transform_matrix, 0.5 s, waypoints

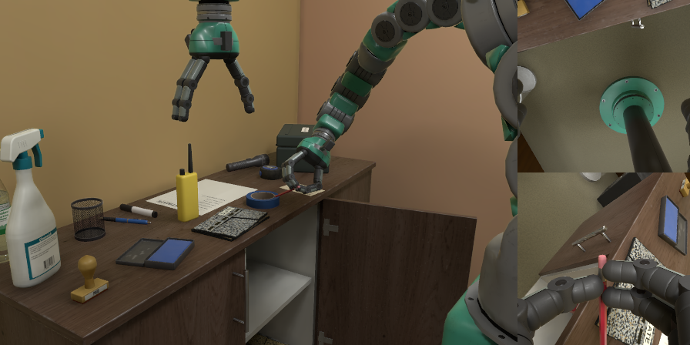R 648 -138 797, -1 75 -66, 54 56 63, 0, tips 0 -9 131, 12 7 133, -12 6 133. L 609 161 1026, 0 0 -100, -17 -99 0, 126, tips 0 75 145, 12 -74 147, -12 -74 147. Camera 26 721 1128, 63 -73 -26, -76 -65 0
right matrix: -0.840 0.543 -0.007 0.648 0.355 0.559 0.749 -0.138 0.410 0.627 -0.663 0.797; gripper: 0.000; thumb: 0.000 -0.009 0.131; index: 0.012 0.007 0.133; middle: -0.012 0.006 0.133
left matrix: 0.985 -0.173 0.000 0.609 -0.173 -0.985 0.000 0.161 0.000 0.000 -1.000 1.026; gripper: 0.126; thumb: 0.000 0.075 0.145; index: 0.012 -0.074 0.147; middle: -0.012 -0.074 0.147

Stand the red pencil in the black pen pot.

right matrix: -0.531 0.826 0.190 0.743 0.445 0.081 0.892 0.014 0.721 0.558 -0.410 0.852; thumb: 0.000 0.010 0.112; index: 0.012 -0.002 0.130; middle: -0.012 -0.005 0.127
left matrix: 0.985 -0.172 0.000 0.609 -0.172 -0.985 0.000 0.161 0.000 0.000 -1.000 1.026
